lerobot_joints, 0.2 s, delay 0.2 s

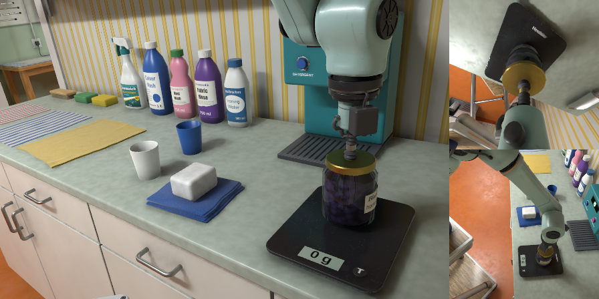R joints 52 40 -2 101 2 39 -55, 536 -545 989, 0 0 -100, 0 -100 0, 0. Camera 89 -323 1233, 91 -7 -40, -12 -99 -10
{"j1.pos": 51.7, "j2.pos": 40.2, "j3.pos": -2.2, "j4.pos": 101.3, "j5.pos": 2.2, "j6.pos": 38.7, "j7.pos": -55.2, "grip.pos": 0}

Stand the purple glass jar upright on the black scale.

{"j1.pos": 51.8, "j2.pos": 41.1, "j3.pos": -2.2, "j4.pos": 101.2, "j5.pos": 2.2, "j6.pos": 38.0, "j7.pos": -55.3, "grip.pos": 0}
